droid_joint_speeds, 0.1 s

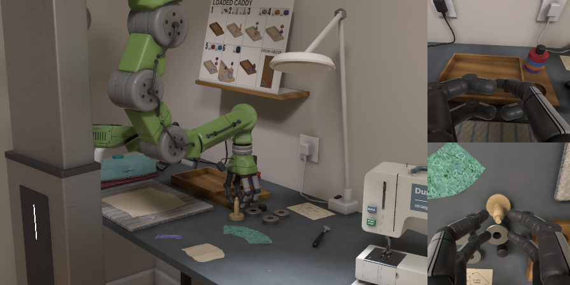R joints -1 -27 46 80 138 123 57, 398 -189 51, 0 0 -100, 14 99 1, 26, tips 18 -21 147, 18 21 147, -18 20 146, -18 -20 147. L joints -49 -38 20 106 109 57 -38, 428 39 130, 90 -8 -44, -9 -100 0, 0, tips 0 0 146, 18 -11 108, -18 -11 108, -18 11 108. Torso joints 750. Base. Camera -906 -1354 665, 69 68 -24, 70 -71 0

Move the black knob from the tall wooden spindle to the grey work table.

[-0.09, 0.00, 0.39, -0.04, -0.37, 0.59, -0.28, 0.79, 0.000, 0.000, 0.000, 0.000, 0.000, 0.000, 0.000, 0.000, 0.000, 0.000, 0.000, 0.000, 0.01, 0.00, 0.00, 0.00, 0.01, -0.01, 0.00, 1.00, 0.000, 0.000, 0.000, 0.000, 0.000, 0.000, 0.000, 0.000, 0.000, 0.000, 0.000, 0.000, 0.000, 0.000, 0.000, 0.00]
